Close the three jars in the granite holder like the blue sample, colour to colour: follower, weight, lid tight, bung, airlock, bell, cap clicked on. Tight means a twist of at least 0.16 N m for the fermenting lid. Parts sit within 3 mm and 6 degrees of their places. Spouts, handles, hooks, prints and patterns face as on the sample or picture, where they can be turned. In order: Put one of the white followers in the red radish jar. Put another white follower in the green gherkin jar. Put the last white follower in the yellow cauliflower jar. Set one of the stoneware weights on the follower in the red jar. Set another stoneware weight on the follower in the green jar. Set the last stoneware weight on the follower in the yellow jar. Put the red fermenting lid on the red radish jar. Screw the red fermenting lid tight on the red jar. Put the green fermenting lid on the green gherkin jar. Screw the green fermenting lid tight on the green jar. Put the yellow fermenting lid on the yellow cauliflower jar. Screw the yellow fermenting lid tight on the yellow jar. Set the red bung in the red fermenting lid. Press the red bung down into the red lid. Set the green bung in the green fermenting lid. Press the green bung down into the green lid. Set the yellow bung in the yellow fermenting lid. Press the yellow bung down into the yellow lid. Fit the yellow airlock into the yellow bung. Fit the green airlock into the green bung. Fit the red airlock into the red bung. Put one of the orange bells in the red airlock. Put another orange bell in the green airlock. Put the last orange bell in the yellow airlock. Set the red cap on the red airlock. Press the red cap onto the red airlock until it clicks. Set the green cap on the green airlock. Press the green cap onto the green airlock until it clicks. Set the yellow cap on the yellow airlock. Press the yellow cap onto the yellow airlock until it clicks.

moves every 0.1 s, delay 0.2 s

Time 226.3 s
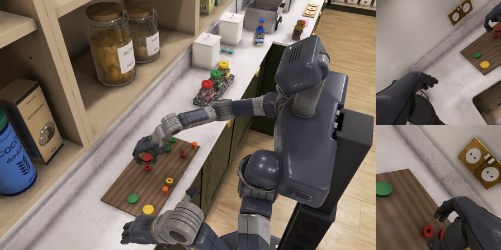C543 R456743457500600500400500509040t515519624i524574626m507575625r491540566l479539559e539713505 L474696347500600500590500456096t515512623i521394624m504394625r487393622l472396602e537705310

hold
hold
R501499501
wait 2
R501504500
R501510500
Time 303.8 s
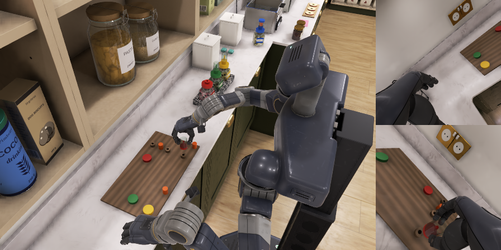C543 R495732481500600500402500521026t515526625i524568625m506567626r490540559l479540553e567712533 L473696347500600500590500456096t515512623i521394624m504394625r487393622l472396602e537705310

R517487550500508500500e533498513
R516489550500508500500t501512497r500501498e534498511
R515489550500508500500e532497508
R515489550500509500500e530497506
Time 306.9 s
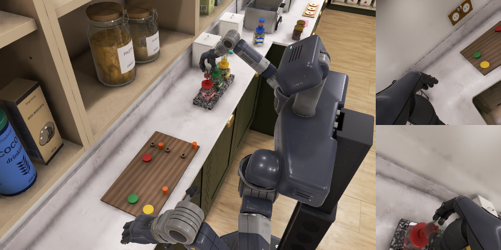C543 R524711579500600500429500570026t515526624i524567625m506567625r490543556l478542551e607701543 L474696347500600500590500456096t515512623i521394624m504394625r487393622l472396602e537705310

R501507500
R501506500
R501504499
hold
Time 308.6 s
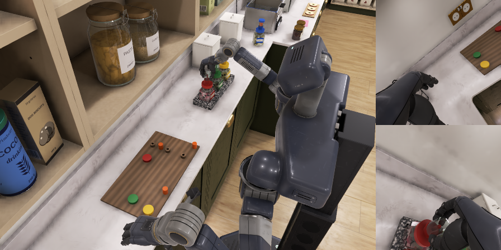C543 R524719579498600502429497570024t515526624i524566624m505566624r490543556l478542551e609707541 L474696346500600500590500456096t515512623i521394624m504394625r487393622l472396602e537705310

R501500501
R501496500
R501496500
hold
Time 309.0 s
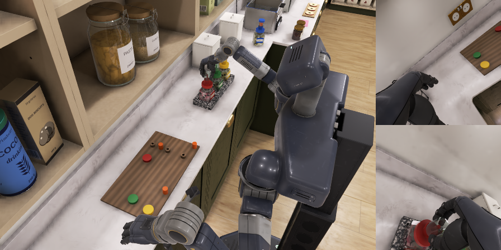C543 R524718579500600500429500570025t516526624i524567625m505566625r490543556l478542551e608706541 L474696347500600500590500456096t515512623i521394624m504394625r487393622l472396602e537705310

hold
hold
Rt501522493i498490497m500489496
Rt500508498i499497499m500496499
Rt500499500i500501500m500501500
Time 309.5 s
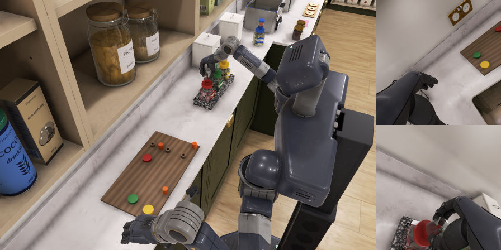C543 R524717579500600500429500570025t516526624i524567625m505566625r490543556l478542551e608705542 L474696347500600500590500456096t515512623i521394624m504394625r487393622l472396602e537705310

Rt500498500i500502500m500502500
Rt500497500i500503500m500503500
Rt500496500i500504500m500504500
Rt500494500i500507500m501507500r500498504l500498504
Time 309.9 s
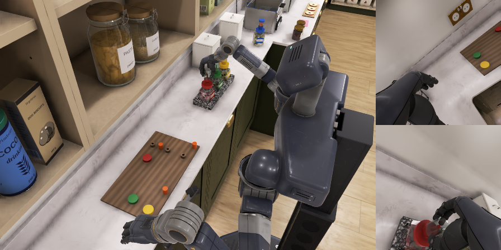C543 R524717579500600500429500570030t516524624i524570625m505568625r490543556l478542551e608705542 L474696347500600500590500456096t515512623i521394624m504394625r487393622l472396602e537705310

Rt500496500i500504500m501505500r500499504l500499503
Rt500498500i500501500r500498507l501498506
Rl501500503
Rt499501500r500500503l500500503
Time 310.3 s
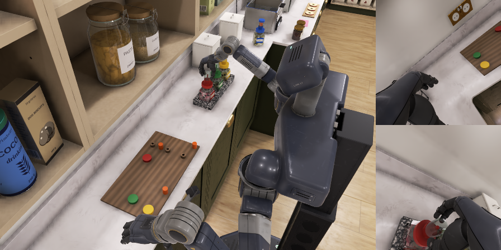C543 R524717579500600500429500570041t516519624i524575625m506574625r490542559l478541554e608705542 L474696347500600500590500456096t515512623i521394624m504394625r487393622l472396602e537705310

R501498500r500500502l500500502
R501493499r500500502
R501487499e499490504
R501483499r500500502l501500501e499487505
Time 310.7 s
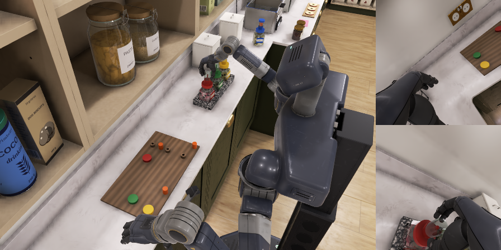C543 R524716579500600500429500570040t515519624i524574625m506575625r490541564l478540558e608705542 L474696347500600500590500456096t515512623i521394624m504394625r487393622l472396602e537705310

R501482499
R501484498
R501489499t500505500i500494500m500493500l500499501
R501494500i500490500m500490500
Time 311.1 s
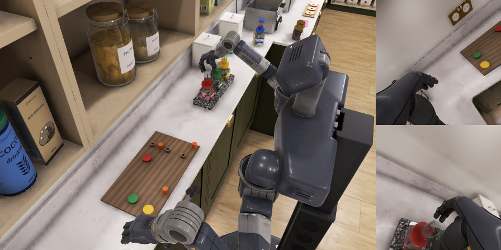C543 R524709578500600500429500570040t515520624i524574625m506575625r490541566l479540559e607700544 L474696347500600500590500456096t515512623i521394624m504394625r487393622l472396602e537705310

Rt500505500i500496500m500495500
Rt500504500i500496500m500496500
R501501499t500504500
R501503499t500502499i499500500m500498499
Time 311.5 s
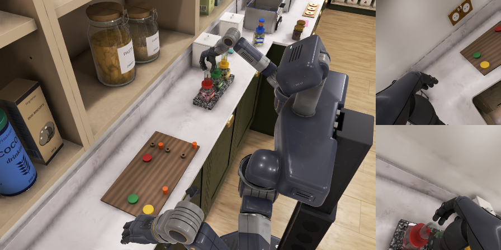C543 R524707579500600500429500570027t515525624i524567625m506567625r490541566l479539560e607699544 L474696347500600500590500456096t515512623i521394624m504394625r487393622l472396602e537705310

R501504500t501515496i499493498m500492497r500500498l500501498
R501506500t500503500i500499500m500498500r500500499l501500500
R501508500t501513496i499494498m500494498r500500498l501500499
R501512499t500494502i500502501m500504501r500500501l500500501
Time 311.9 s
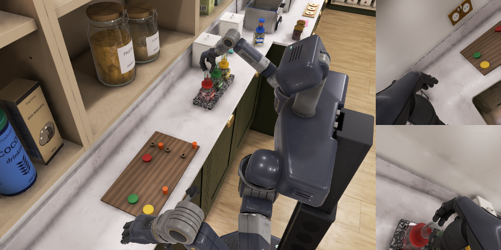C543 R524709579500600500429500570012t515534623i523562624m506561624r490541565l478539559e607700544 L474696347500600500590500456096t515512623i521394624m504394625r487393622l472396602e537705310

R501518499t499493502i500503501m500504501
R501522501t499490503i501504502
R501525503t499489503i501505502m500505502
R500525503t499487504i501506503m501506503
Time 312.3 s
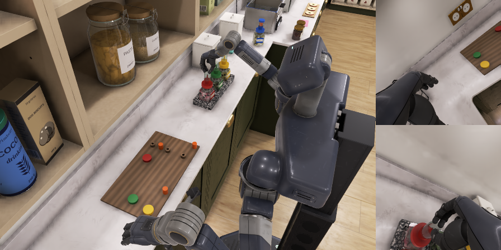C543 R524710578498600502429497570009t515536622i523561624m506560623r490541566l478539560e607702543 L474696346500600500590500456096t515512623i521394624m504394625r487393622l472396602e537705310

Rt499486504i501507503m501506503
Rt499484504m501507503
R500526503497500497500t499483504i502509502
Rt499482504m500507503
R500523502t499478504i502513503m500510504
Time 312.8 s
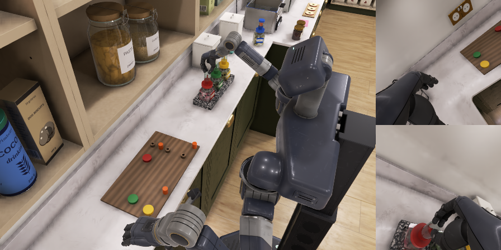C543 R524710578497600502429496570010t515536623i523560625m506562624r490541566l478539560e607702543 L474696346500600500590500456096t515512623i521394624m504394625r487393622l472396602e537705310

R500517503t499476504i502514503m500511504
R500506503t499474504i502515503m500512504e501497501
R500489501t499475503i502514502e498486505
R498480493499499499500t500499499i502515501m500512502e497485505
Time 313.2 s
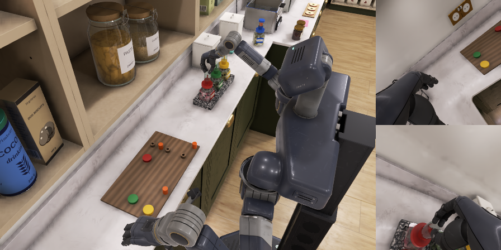C543 R524709578499600501429498570025t515525626i523564626m506566625r490541566l478539560e607701543 L474696346500600500590500456096t515512623i521394624m504394625r487393622l472396602e537705310

R496486474500497500500t500509498i499501499m500504499e497494502
R494501457500495500500t500510498i499495498m500498498e499507498
R493514451500493500500m500495498e499515495
R492520451500493500500m500496499e498518494
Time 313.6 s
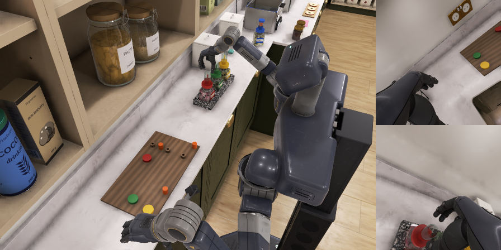C543 R522706568500600500426500567040t515520625i524575626m506575627r490541566l478539560e606699544 L474696347500600500590500456096t515512623i521394624m504394625r487393622l472396602e537705310

R491523451500493500500e496518494
R491523452499493500500e494517494
R491522451499493500500e492516494
R491521451500493500500e489515494
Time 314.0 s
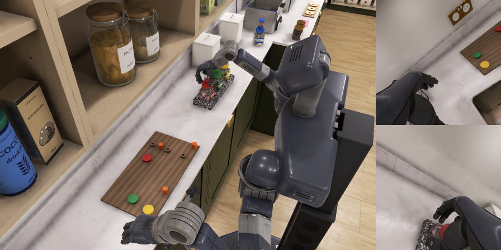C543 R518715546500600500419500559034t515522625i524572625m506571626r490541566l478539560e604707542 L474696347500600500590500456096t515512623i521394624m504394625r487393622l472396602e537705310

R492521451500493500500e487514494
R492522451499493500500e486514494
R491522451499493500500e484513494
R491522451500493500500e481512493
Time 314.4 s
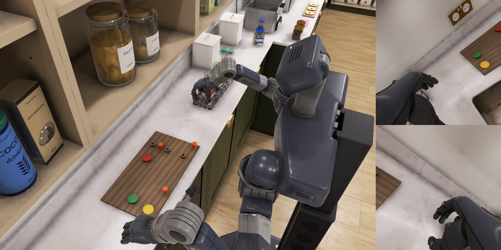C543 R514724527500600500414500551034t515522625i524572625m506571626r490541566l478539560e599713539 L474696347500600500590500456096t515512623i521394624m504394625r487393622l472396602e537705310

R492522451500493500500e479512492
R492521453500494500500e478512491
R492520456500494500500e478510491
R494517463500495500500e481508493
